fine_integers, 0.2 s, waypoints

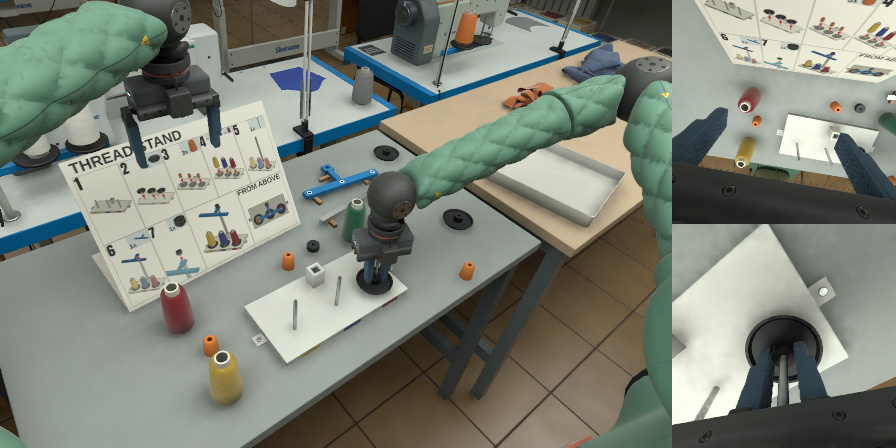R 593 -182 41, -1 1 -100, -34 -94 -1, 22. L 795 111 329, 0 0 -100, 0 -100 0, 110. Base. Camera 164 304 745, 57 -48 -67, -59 -80 8
59306,-18161,4063,-30839,5479,178,2176,79512,11086,32869,-31387,-6,35,11000,0,0,0

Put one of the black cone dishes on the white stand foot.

59319,-18160,3724,-30835,5469,166,1687,79497,11100,32884,-31393,-7,14,11000,15,-6,2
